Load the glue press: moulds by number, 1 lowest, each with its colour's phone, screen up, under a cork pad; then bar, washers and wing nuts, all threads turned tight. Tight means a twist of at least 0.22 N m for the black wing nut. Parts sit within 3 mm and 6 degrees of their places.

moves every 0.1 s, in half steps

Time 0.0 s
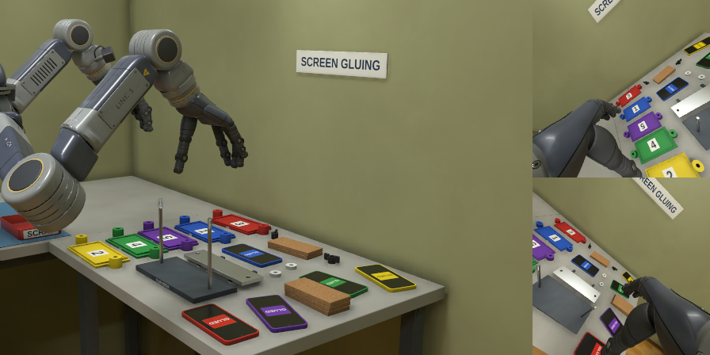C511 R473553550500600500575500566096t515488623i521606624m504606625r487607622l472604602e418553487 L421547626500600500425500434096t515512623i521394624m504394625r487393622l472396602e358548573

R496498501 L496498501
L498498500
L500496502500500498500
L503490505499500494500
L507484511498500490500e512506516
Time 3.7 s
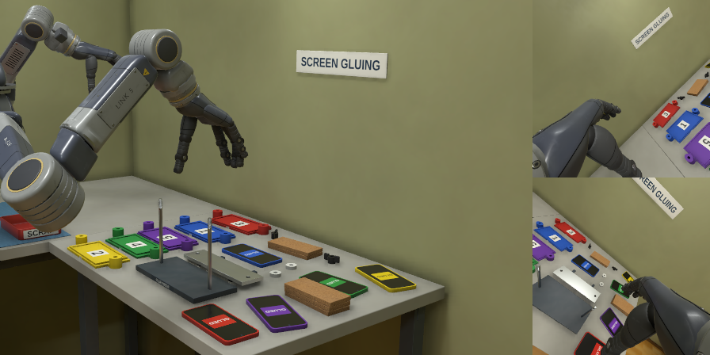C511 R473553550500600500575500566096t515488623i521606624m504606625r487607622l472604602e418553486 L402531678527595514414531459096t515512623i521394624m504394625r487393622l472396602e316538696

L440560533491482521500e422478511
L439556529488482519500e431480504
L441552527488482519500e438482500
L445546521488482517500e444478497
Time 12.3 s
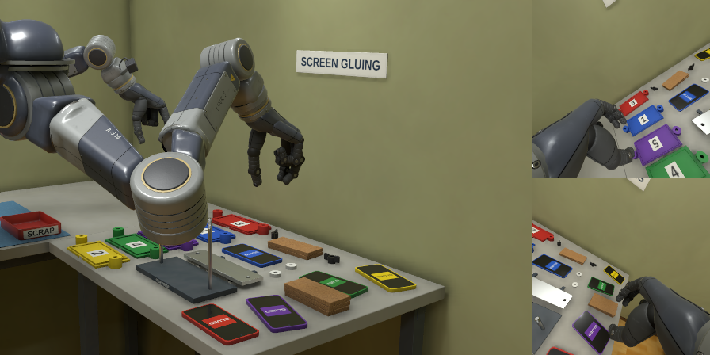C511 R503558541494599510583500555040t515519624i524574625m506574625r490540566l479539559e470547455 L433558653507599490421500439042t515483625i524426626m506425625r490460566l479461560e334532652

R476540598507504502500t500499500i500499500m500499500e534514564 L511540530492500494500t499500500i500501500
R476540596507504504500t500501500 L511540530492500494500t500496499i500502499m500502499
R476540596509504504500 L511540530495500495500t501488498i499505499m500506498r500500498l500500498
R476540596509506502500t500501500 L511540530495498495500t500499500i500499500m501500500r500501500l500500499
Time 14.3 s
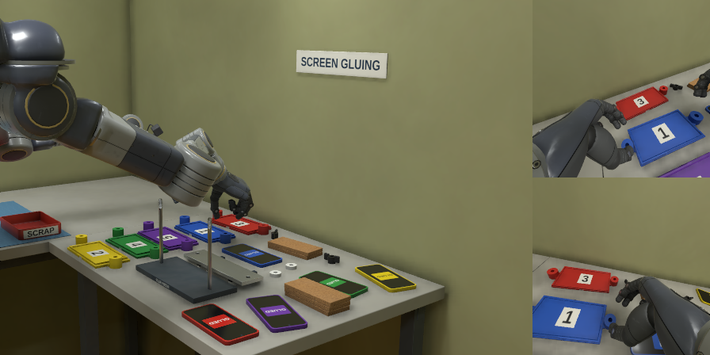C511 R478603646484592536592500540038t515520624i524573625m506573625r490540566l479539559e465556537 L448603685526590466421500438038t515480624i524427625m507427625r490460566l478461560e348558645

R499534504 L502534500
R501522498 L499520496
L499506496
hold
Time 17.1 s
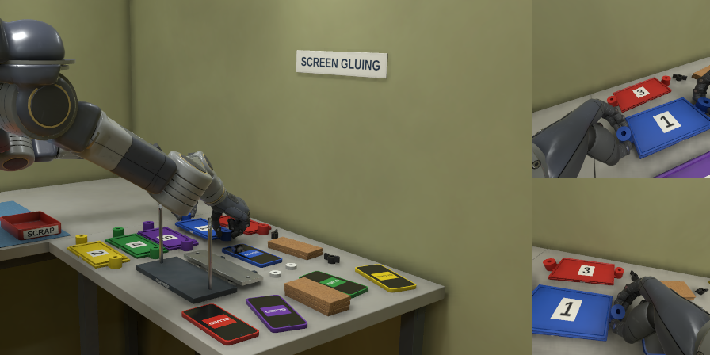C511 R478613646484591537592500540020t515528624i524564625m506563625r490540563l479539557e462560537 L448613685528590466422500438020t515471624i524436625m506436625r490460563l479461557e349562642

R499478496m500494498r500500497l500500498 L500478498
Rt501513497i499492498l500500498 Lt501483495r500500497l500500498
R500498498t501515496m500493498r500500497l500500498 Ll500500498
Rt501516495i498491497m500493497l500501498
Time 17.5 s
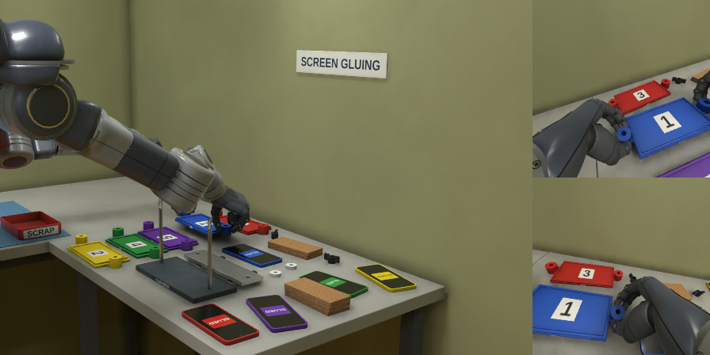C511 R478611646484591537592500540020t516528624i524563625m506563625r490540560l479539554e463558537 L448611686528590466422500438020t515471624i524436625m506436625r490460560l479461554e348561642

Rt501517495r500501497l500501498 Lr500499498l500499498
Rl500501498
R500496492m500493497 L499494494
R501486477r500501499l500501499 L499486478m500509497r500499498l500499499
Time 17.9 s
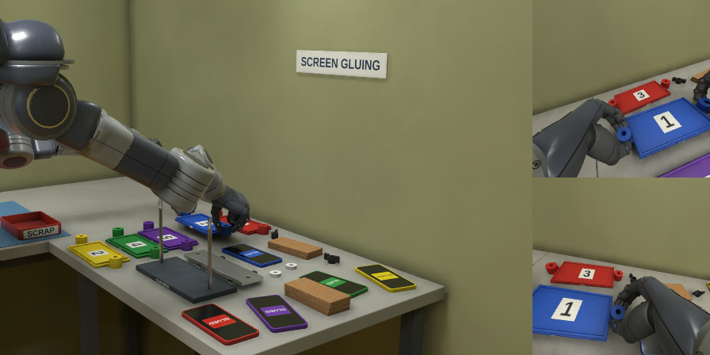C511 R478611646484591537592500540020t515528624i524563625m506563625r490541557l478541552e463558537 L448611685528590466422501438020t515471624i524436625m506436625r490459558l479460552e348561642

R500474457 L498474457
R498458433 L498458433
R498448414r499501499l500501499 L498448414r499498499l500499499e461496499
R496444406e532510420 L496444406
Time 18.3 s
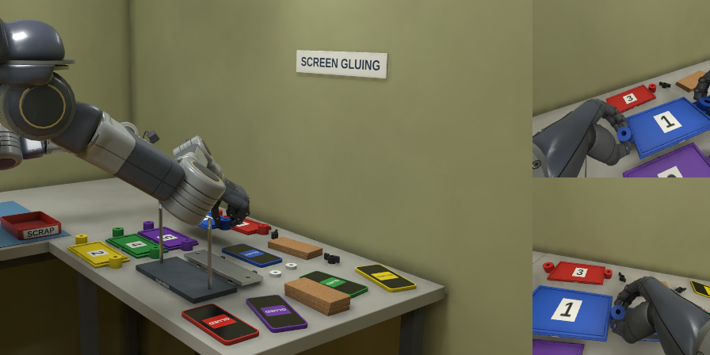C511 R478604636484591538592500539020t515528624i524563625m506563625r490541557l478541551e469562524 L448605675528590466422501438020t515471624i524436625m507436625r490459556l478459551e341562642

R496444406e527506424 L496442406
R498444408e521504425 L498442408
R498442408e516502428 L498440408
R500440407e514498429 L500438407
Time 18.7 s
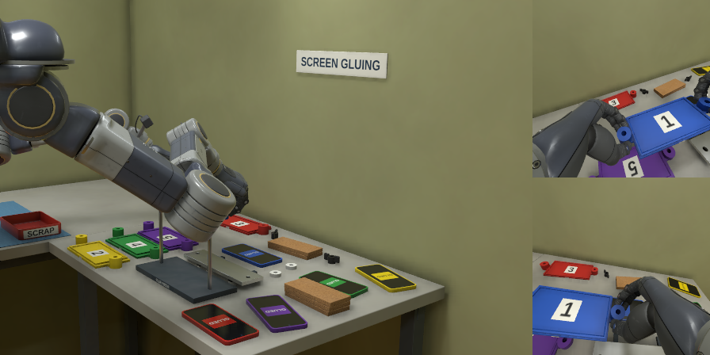C511 R478590614484591538592500539020t515528624i524563625m506563625r490542556l478542551e474563507 L447591653528590466422501437020t515471624i524436625m507436625r490457556l478458551e335560642

R500438407e512494431 L500440407
R500440407498498500500e508494432 L498442408
R498442406e504492433 L498442406498500500500
R495446404e500494430 L497446404
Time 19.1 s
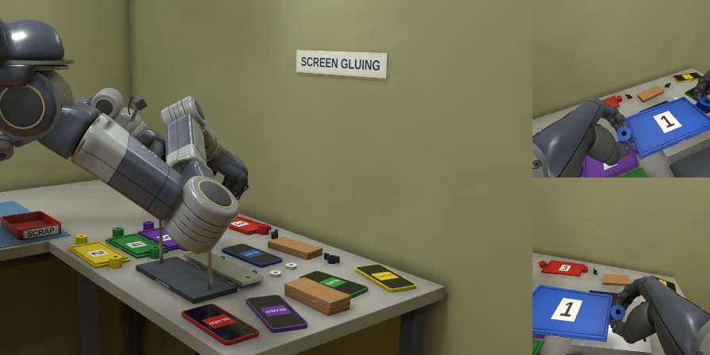C511 R478578594484591538592500540020t515528624i524563625m506563625r490542556l478542551e475562492 L447578633528590466422501437020t515471624i524436625m507436625r490457556l478458551e337558644

R495450402e495494427 L495450402
R493456401e488496425 L493456401
R492462399 L492464399
R491474403 L491474403
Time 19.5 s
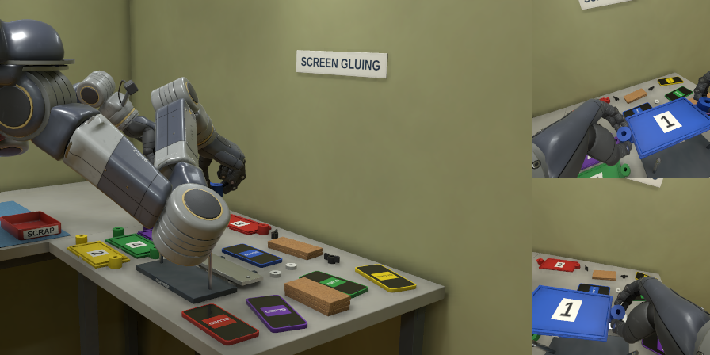C511 R477568572484591538592500540020t515528624i524563625m506563625r490542556l478542551e472562475 L446569611528590466422501437020t515471624i524436625m507436625r490457556l478458551e347555646

R490488414 L490486414
R491504436 L491504436
R495518462 L495520460
R496526483e469516475 L496528483
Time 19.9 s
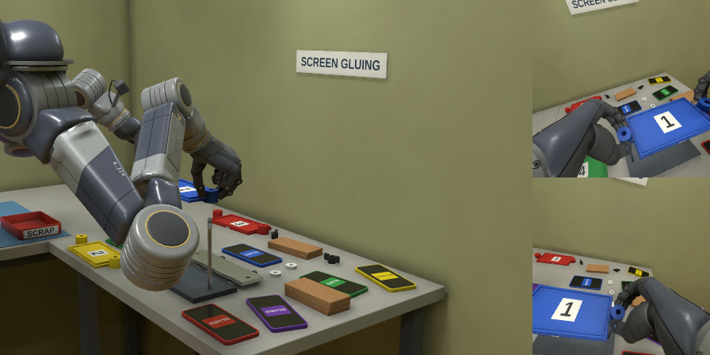C511 R475569558484591537592500540020t515528624i524563625m506563625r490542556l478542551e463567463 L445569597528590466422501437020t515471624i524436625m507436625r490457556l478458551e355556645

R497526495 L497528495
R498516500 L498516500
R498506500 L498506500
hold
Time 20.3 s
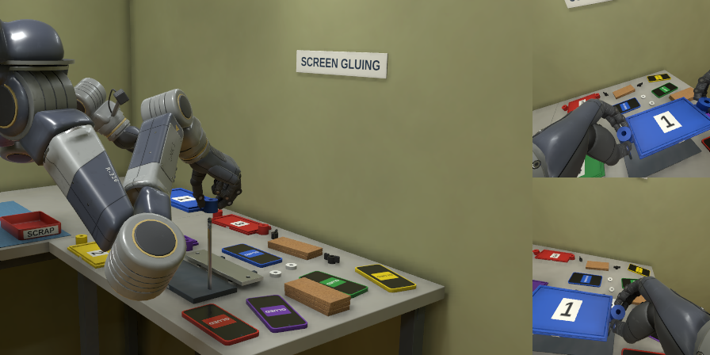C511 R475573558483591537592500540020t515528624i524563625m506563625r490542556l478542551e460569461 L444573596528590466422500437020t515471624i524436625m507436625r490457556l478458551e353559644

hold
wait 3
R496500501 L496500501
hold
R496498501
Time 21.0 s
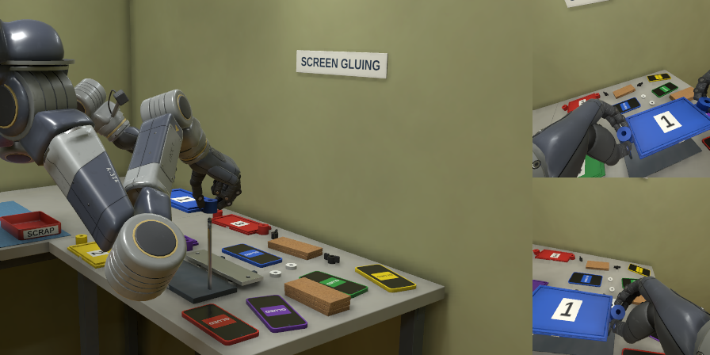C511 R475573558483591537592500540020t515528624i524563625m506563625r490542556l478542551e460569461 L444573597528590466422500437020t515471624i524436625m507436625r490457556l478458551e353559644

hold
hold
R496512499 L498512500e494500499
R494528501 L496526501
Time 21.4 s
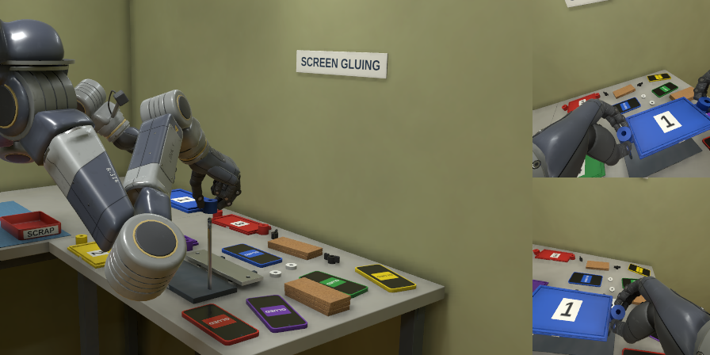C511 R475574558483591537592500540020t515528624i524563625m506563625r490542556l478542551e459569461 L444574597528590466422500437020t515471624i524436625m507436625r490457556l478458551e352559644

R496540501 L496538501
R498548499t503516495i499491498r500501500 L498548499
R498564499e451526483 L498564499t502483495e473526482
R498578499e444524481 L498578499e466528477
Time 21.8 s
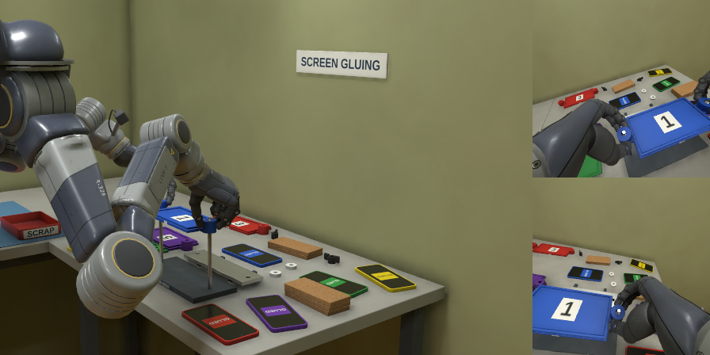C511 R475585558483591537592500540020t516528624i524563625m506563625r490543556l478542551e450575458 L444585597528590466422500437020t515471624i524436625m507436625r490457556l478458551e347564641

R498586499e442520481 L498586499e467532473
R498586499e451514483 L498586499e469530473
R498578500 L498580499e475524475
R498570500t501512497i499493498m499494498 L498570500t502487497i498507498m499507498
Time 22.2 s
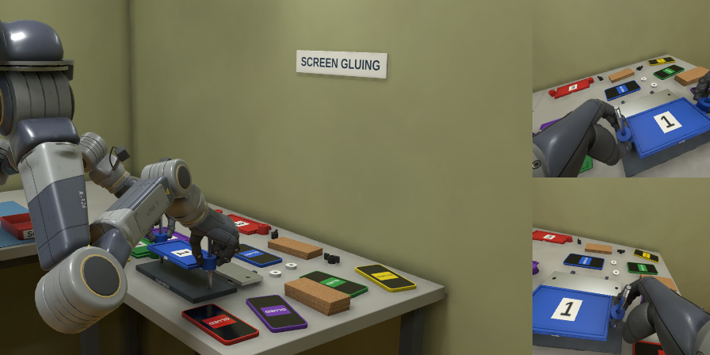C511 R475604558483591537592500540020t516528624i524563625m506563625r490543556l478542551e439578454 L444604597528590466422500437020t515471624i524436625m507436625r490457556l478458551e340570635

R498552499t500504499i500498499m500498499 L498552500t501496499i499502499m500502499
R498534499t500499500i500501500m500501500 L498536499500500502500t500501500i500499500m500499500
R498518499t500498500i500502500m501502500 L498518500t500502500i501498500m500497500
Rt500497500i500503500m500503500 Lt500503500i501497500m500497500
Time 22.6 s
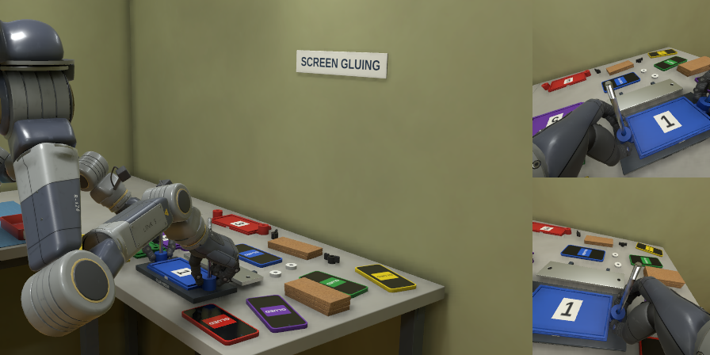C511 R474612558483591537591500540023t515526624i524564625m506565625r490543556l478542551e436579453 L444613597527590466422500438024t515473624i524435625m507435625r490457556l478458551e338573632

Rt501497500i500504500m500503500 Lt500503500i500496500m500496500
Rm500503500 Li500497500
Rt500499500i499504500m500503500r500499502l501498503 Lt500501500i499498500r500502504l501502504
Ri499502500r500498506l500499503 Lm500499500r500501504l500501503
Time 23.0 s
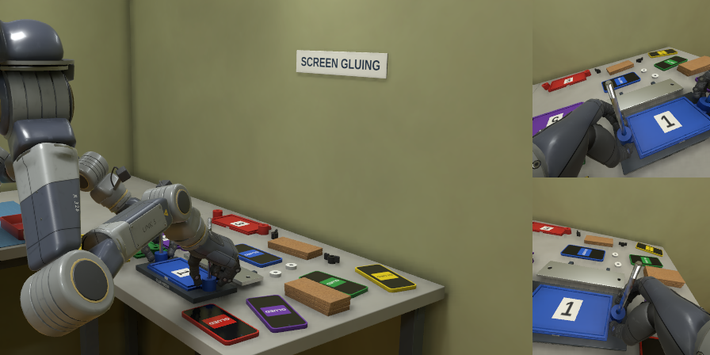C511 R474612558483591537592500540030t516524624i524569625m506568625r490543556l478542551e436579453 L444613597527590466422500437030t515476624i524431625m507431625r490458557l478459551e338573632

R500496498r500499505l501498506 L498496500r500502507l501502506
R502482493r500499503l500499503 L493482506i500499500l500501503
R505466486t499496500i500504500m500505500r500500502 L489466513t500504500i500495500m500496500r500500504l500500503
R512462483496498499500t499488500i500513500m500513500r500500502l500500502 L491462521504500501500t500512500i500487500m500487500r500500502l500500502
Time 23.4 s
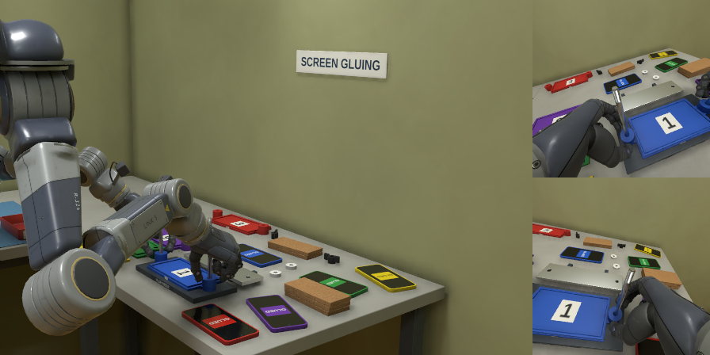C511 R475609557483591537592500540032t516523624i524570625m506570625r490541562l478540556e437578452 L443609599527590466422500437032t515477624i524429625m507430625r490460563l478460557e337571634

R524466480491494496500t499485500i500516500m500516500r500500502 L499468529508500506500t500520500i500480500m500480500r500500502
R547476481488490493500t500488500r500500502 L518478547513500509500t500519500i500482500m500482500e535466535
R570486483486488491500r500500502l501500502 L540486564515498511500r500500502l501500501e554460536
R584492488485488489500r500500502 L564494561515498513500e579464528
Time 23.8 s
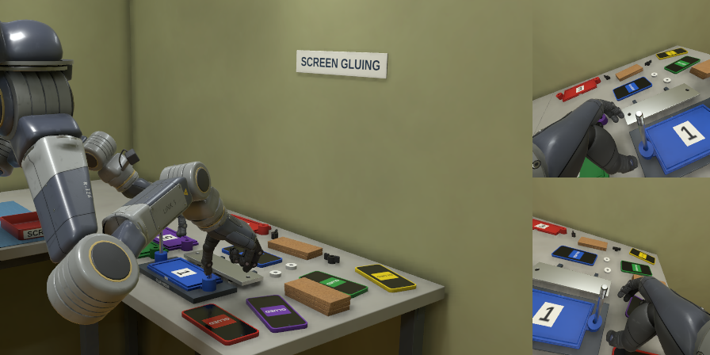C511 R485604552486595528589500546062t515508624i524586626m506586625r490541564l478540558e447572452 L446604609522594474422500437073t515497624i524409625m507409626r490460565l478461558e344564640

R589494495485488487500 L583498546517498512500l501500501e603468518
R588494499485488489500r500499501l500499501 L597500526517498512500e619468506
R583492503486488491500 L604498512517498510500e626468492
R579490504487490491500 L606498503514498509500e622466479
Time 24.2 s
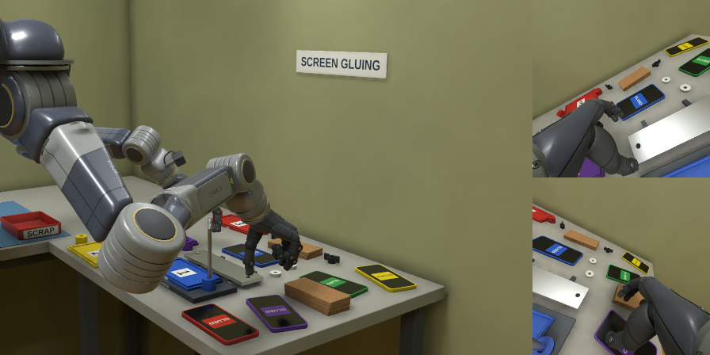C511 R505603552491598515584500554063t515508624i524586625m506586625r490540566l478539560e461562455 L467605617512598485423500436076t515499624i524408625m507408625r490459566l479461559e369557642

R577492504489490488500 L605500501514498509500e617466466
R573494503487490489500 L600502505514498509500e609468455
R568500500487490491500 L589508509514498509500e595472450
R549510498487492491500 L562518512514498507500e569482455
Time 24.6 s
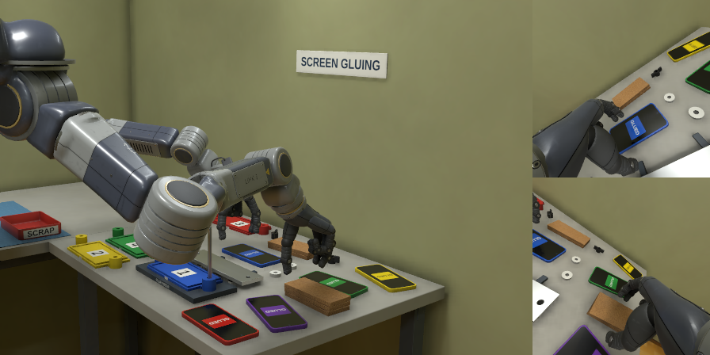C511 R522602552497600505579499561063t515508624i524586625m506586625r490540566l478539560e470554461 L489606618504600496424500435076t515499624i524408625m507408625r490459566l479461559e392550633

R529518499490494492500 L535524510512500505500
R510522500495496495500 L514528507507500502500
R500522500 L501526504
R496514501 L496516501502500500500
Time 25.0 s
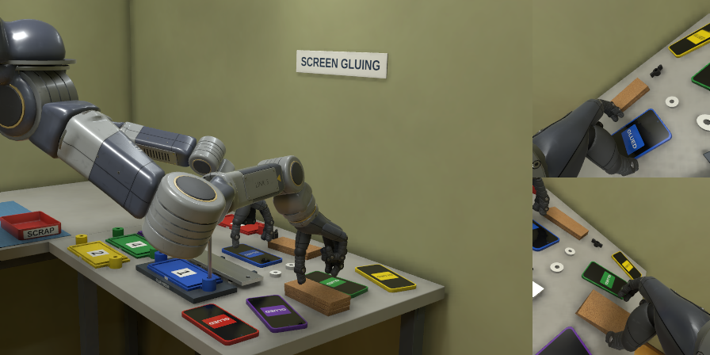C511 R527607552500600501577500563063t515508624i524586625m506586625r490540566l478539560e472555464 L494611619501600501424501435076t515499624i524408625m507408625r490459566l479461559e398550628

L496506501
R498500500
hold
hold
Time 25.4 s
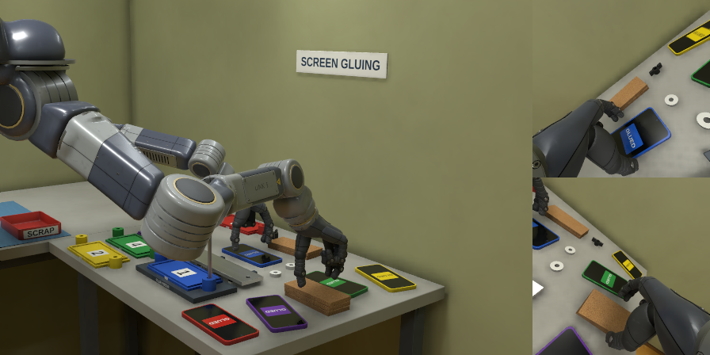C511 R527608552500600501577499563063t515508624i524586625m506586625r490540566l478539560e472555464 L494612619501600501424502435076t515499624i524408625m507408625r490459566l479461559e398550627

hold
hold
R496512501500498500500 L496516501
R497526503 L495532503
R497526503500498498500 L495536503
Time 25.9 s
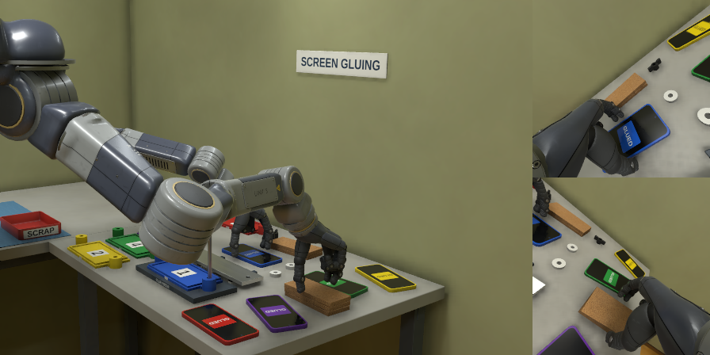C511 R526611552500600501577500564063t515508624i524586625m506586625r490540566l478539560e471556464 L493617620501600501424502435076t515499624i524408625m507408625r490459566l479461559e398552627

R498516500t500505500i500496500m500496500 L496530501t500495500i500504500m500504500
R498510500t500506500m500495500 L498518499t500494500i500505500m500505500
R498506500t500506500i500495500m500495500 L495518497i500505500m500505500
Rt500505500i500495500m500495500 Lt501493501i500505500m500505500
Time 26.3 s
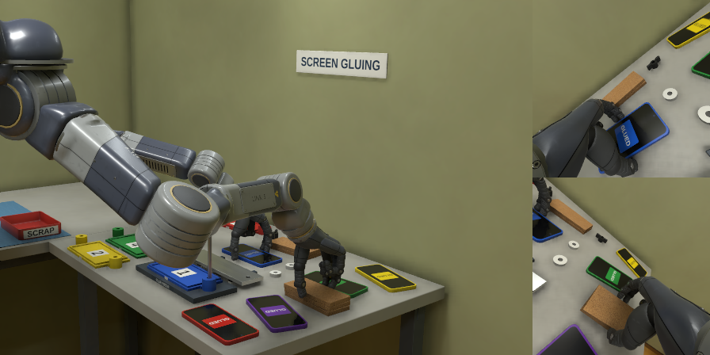C511 R526613552501600501576499564054t515513624i524582626m506582625r490540566l478539560e470558465 L494618620501600501424502435074t514499624i524412625m506410625r490459566l479461559e398553626

Rt500499500i500495500m500499500 Lt501492501i500501500m500505500
Rt500501500i500499500
Rt500507500i500499500m500498500r500500499l501501499 Lt501493500i500498500m500505500
Rt501513499i500497499m500495499r500500497l501500497 Lm500500501
Ri500496500 Lt502493501i500499500
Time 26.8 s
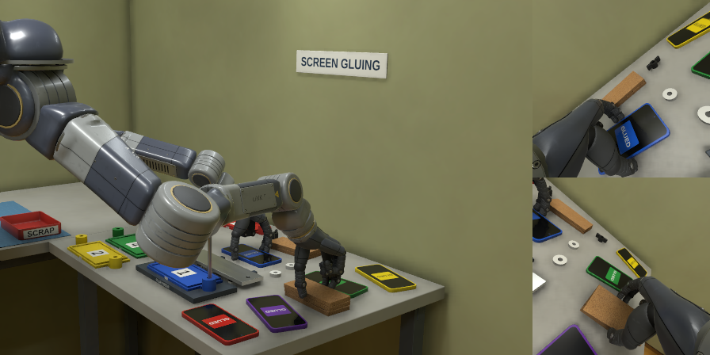C511 R526613552501600501577499564052t515514624i524581625m506581625r490540565l479539559e470558465 L494618620501600501424501435072t513499624i524413625m506411625r490459566l479461559e398553626

Rt501512499i499494500m500493499r500500497l501500497 Lt502492501
Ri499493500r500500497l501500497 L496514501
L496512501
R500498500r500500497l500500498 L496508501
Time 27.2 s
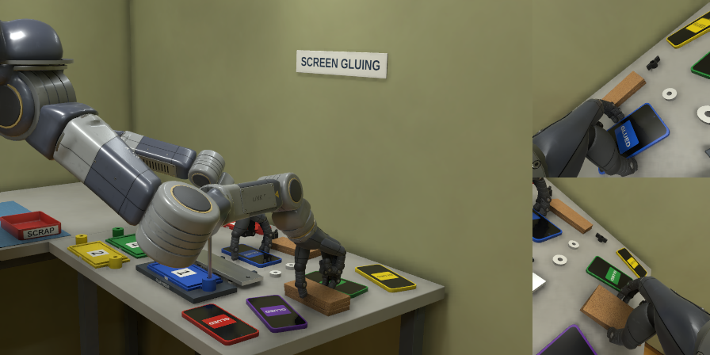C511 R526613552501600501577499564051t515514624i523580626m507580625r490540561l479539555e470558465 L494618620501600501424501435072t513499624i524412625m506411625r490459566l479461559e398553626

R498496500i500494499r500501497l500500498 L496506501t502493500
R498494500 L496504501500498498500t501498500m500501500
R498492500r500501498l500501498 L496500501t501494501i500503500m500503500r500500499
R498490500 L496498501t501490501i500505500m500505500r500500497l500500497e501494504
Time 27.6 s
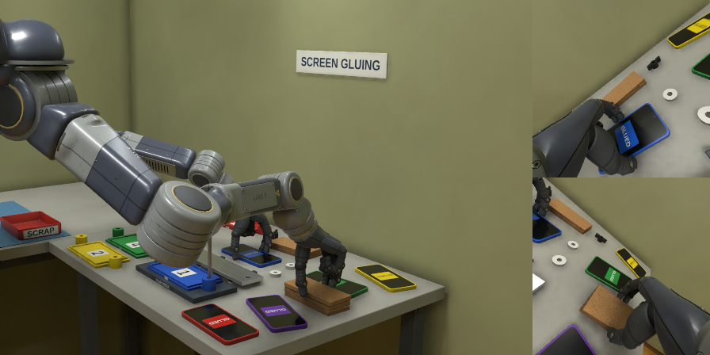C511 R527613552501600500577499564051t515514624i524580625m507580625r490541558l479539553e470558465 L494618620501600501424502435070t514497624i524413625m506412625r490459566l479461559e398553626

R496490501e506490501 L496494501500500500500t501487500i500506500m500506499
R496488501r500501498l500501499 L496490501r500500497
R496484501 L498480499t501488500i499507500m500506499r500500497l501499498
R498480500 L498470499l501499498
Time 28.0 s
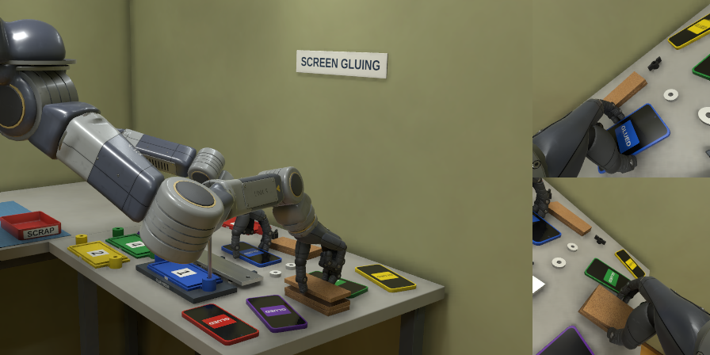C511 R526610552501600501577499564051t515514624i524580625m507580625r490541556l478541551e471556464 L494616620501600501424501435066t514494624i524414625m507413625r490460563l479460556e398552627

R498476499r499502499l500501499 L496464501r500500497l501499498
R496476501 L496466501r500500497l500500498
R496484501 L498478500
R498492500 Lr500499497l500500498
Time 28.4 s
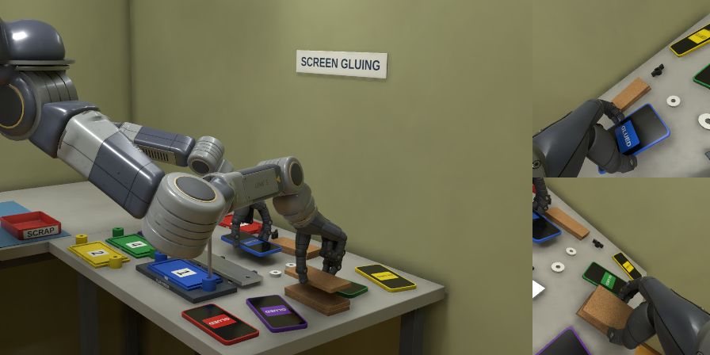C511 R526606552501600501577499564051t515514624i524580625m507580625r490543556l478542551e472554464 L493610620501600501424501435066t514494625i524414625m507414625r490460559l479460554e398550628

L498496499
hold
Lt500488500i500506500r500499498l500499499
hold
R496498501 L496496499
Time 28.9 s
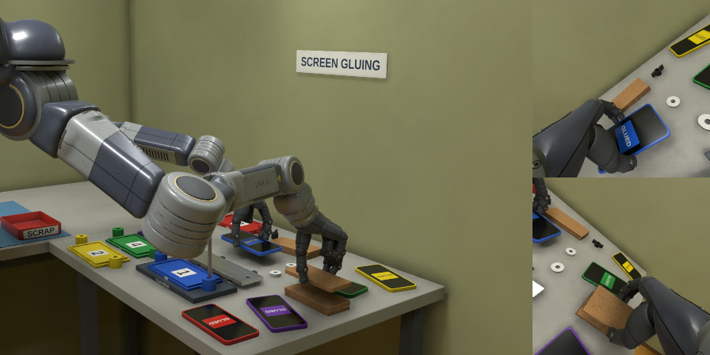C511 R527606552501600501577499564051t515514624i524580625m507580625r490543556l478542551e472554464 L493610620501600501424501435066t514494625i524414625m507414625r490458556l478459552e398550628

R495492505 L484492485
R493482512 L471486466500502498500
R492472518500502500500 L453478443498504499500e483504514
R489464523 L440472430e481500517
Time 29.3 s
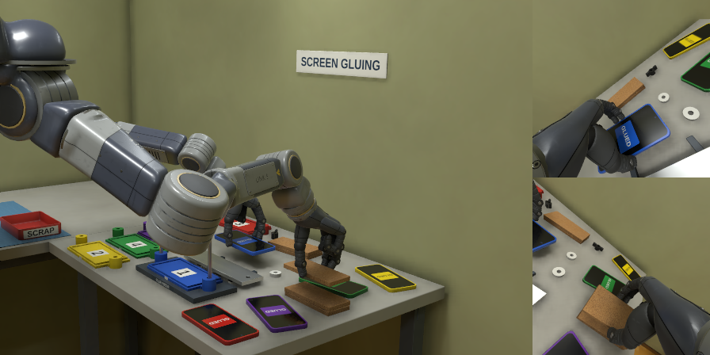C511 R526603555501600501577499564051t515514624i524580625m507580625r490543556l478542551e473553465 L488607613502600500423502436066t514494625i524414625m507414625r490458556l478459551e395550631

R486462526 L436470423498502499500e486504510
R480464527 L440476420498504499500e492508502
R476468528500502500500 L450494421498504499500e502512491
R470472530 L457510424e506518484
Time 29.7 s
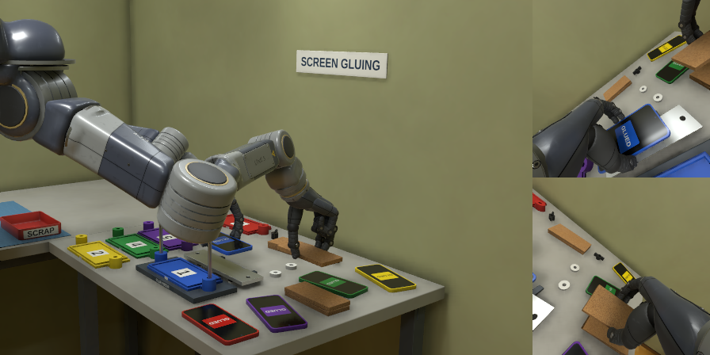C511 R522596560500600501577499563051t515514624i524580625m507580625r490543556l478542551e476550468 L476603596504600499422502437066t514494625i524414625m507414625r490458556l478459551e393552631

R464474529 L458514436498502500500e503520485
R460476530500502500500 L451512450e496518493
R455474534 L445508458e493516496
R453474534 L443506458e492518494
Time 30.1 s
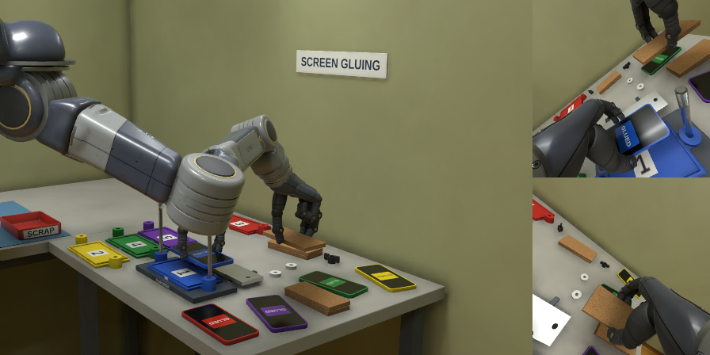C511 R514590567500600501578499562051t515514624i524580625m507580625r490543556l478542551e479549473 L466606583504600498421502438066t514494625i524414625m507414625r490458556l478459551e393556629

R461480526 L455504466e495514495
R475488516 L470504476e497508497
R488492509 L485502489
L493500498
